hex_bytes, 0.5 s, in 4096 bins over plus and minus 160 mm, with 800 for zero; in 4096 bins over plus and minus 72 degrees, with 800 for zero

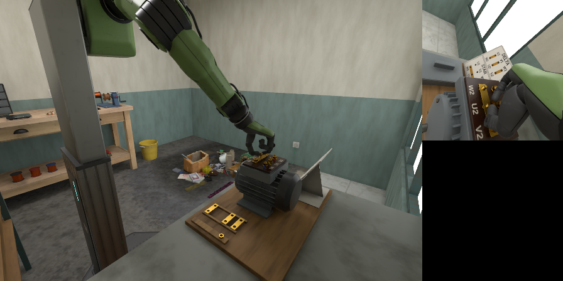R 174 272 626, 10 99 -9, 98 -8 17, 3, tips 18 34 106, 19 58 107, 7 45 63, -10 43 56. Base. Camera 469, 0 32 95, 100 1 0

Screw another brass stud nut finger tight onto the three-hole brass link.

8097FE82880380882CFFF800800800800800800800800800800800800800800800
